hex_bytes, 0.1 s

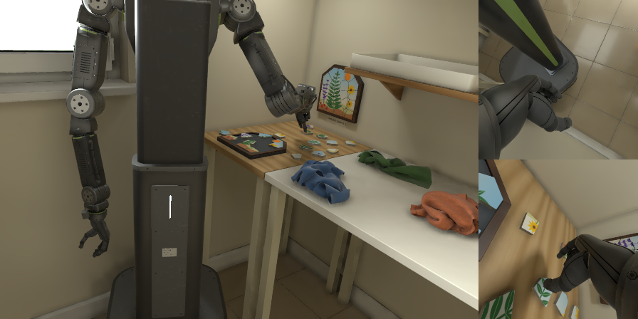R 315 468 1613, 33 94 5, -15 0 99, 30, tips 13 10 104, 13 69 105, 5 36 62, -8 34 55, -18 33 50. L -445 805 1108, -58 80 -19, -80 -60 -8, 40, tips 13 -13 104, 18 -66 105, 3 -66 106, -10 -66 102, -23 -68 92. Base. Camera 1335, 3 37 93, 100 -8 0

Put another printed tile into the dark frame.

6F77F889980C7A98119ED800800800800800800800800800800800800800800800800800800800800800805800800800800800800800800800800800800800800800800800800
